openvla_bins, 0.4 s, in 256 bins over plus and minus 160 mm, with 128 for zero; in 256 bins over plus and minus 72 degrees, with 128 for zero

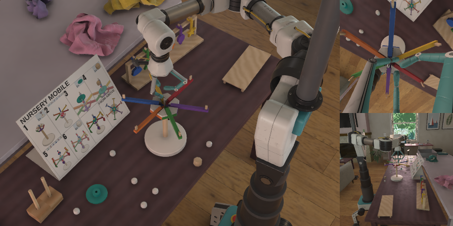R -32 -59 1736, 0 61 79, 55 -66 51, 11, tips 0 4 197, 14 8 146, -13 8 146. Base. Camera 1574, -1 -61 -79

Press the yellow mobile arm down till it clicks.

121 120 107 128 128 128 19 128 126 129 128 128 128 128 128 128 128 128 128
